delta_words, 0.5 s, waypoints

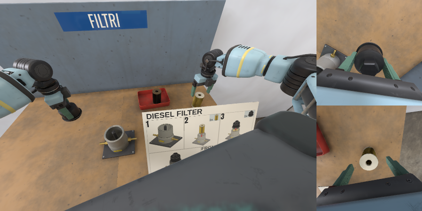R 252 446 526, 0 100 0, 96 0 28, 95. L -414 405 349, 0 100 0, -53 0 85, 72. Base. Head -21 47. Camera 557, 0 73 69, 100 0 0

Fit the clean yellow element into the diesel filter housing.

R down 36 near 1 close 20 L up 1 close 10
